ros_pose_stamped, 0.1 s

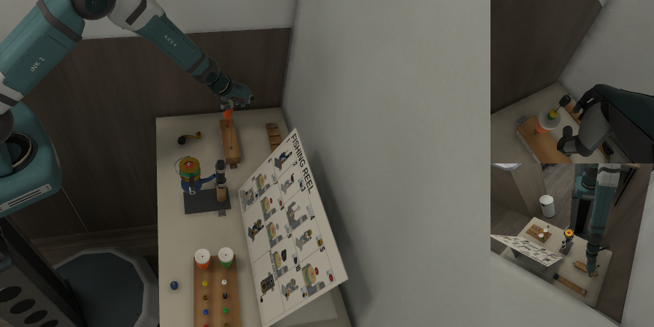R 685 -10 145, -1 13 -99, 97 -22 -3, 18, tips 17 24 107, 17 70 108, 6 44 74. Base. Camera 162 -751 973, 39 50 -77, 81 -58 4
pose: {position: {x: 0.6853, y: -0.0096, z: 0.1450}, orientation: {x: -0.781, y: -0.622, z: -0.038, w: 0.053}}
gripper: {position: 0.0181}
thumb: {thumb_x: 0.0173, thumb_y: 0.0236, thumb_z: 0.1069}
index: {index_x: 0.0169, index_y: 0.0699, index_z: 0.1075}
middle: {middle_x: 0.0064, middle_y: 0.0436, middle_z: 0.0742}
base: {forward: 0.0000, left: 0.0000, turn_left: 0.000}

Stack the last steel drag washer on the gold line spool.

pose: {position: {x: 0.7368, y: -0.0331, z: 0.1158}, orientation: {x: -0.771, y: -0.636, z: -0.018, w: 0.040}}
thumb: {thumb_x: 0.0178, thumb_y: 0.0241, thumb_z: 0.1072}
index: {index_x: 0.0168, index_y: 0.0699, index_z: 0.1074}
middle: {middle_x: 0.0065, middle_y: 0.0436, middle_z: 0.0736}
